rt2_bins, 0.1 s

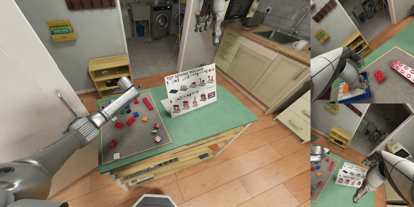R 586 -145 589, 0 0 -100, 99 16 0, 104, tips 9 -10 133, 25 112 135, 6 113 135, -11 113 131. L 803 223 80, 2 0 -100, -95 -32 -2, 51, tips 13 -17 134, 25 -85 136, 7 -84 135, -11 -43 71. Base. Camera 138 3 736, 67 3 -74, 4 -100 0

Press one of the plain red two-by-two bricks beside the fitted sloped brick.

0 128 128 128 128 128 128 0 128 128 128 128 128 128 128 128 128 128 128 128 127 120 123 128 129 132 128 128 128 128 128 128 128 128 128 128 128 128 128 128 128 128
